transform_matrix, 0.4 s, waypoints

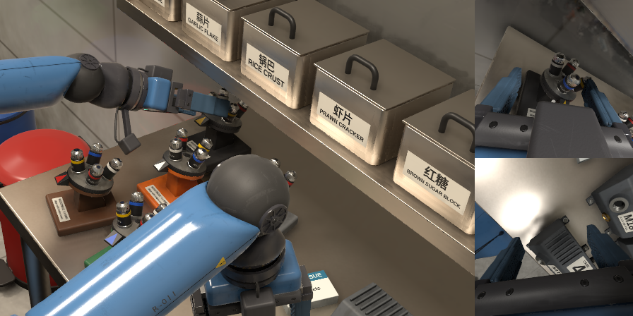R 493 -209 112, 16 6 -99, 89 -44 12, 94. L 742 227 79, 88 -25 -41, -3 -88 47, 94. Camera 115 -607 763, 52 61 -60, 79 -61 6
right matrix: 0.432 0.888 0.158 0.493 0.894 -0.445 0.056 -0.209 0.120 0.118 -0.986 0.112; gripper: 0.094
left matrix: 0.475 -0.032 0.880 0.742 0.401 -0.882 -0.248 0.227 0.784 0.470 -0.406 0.079; gripper: 0.094

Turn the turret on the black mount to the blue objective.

right matrix: 0.431 0.888 0.158 0.493 0.894 -0.444 0.056 -0.209 0.120 0.117 -0.986 0.112
left matrix: 0.403 -0.142 0.904 0.756 0.232 -0.940 -0.251 0.220 0.885 0.311 -0.345 0.082
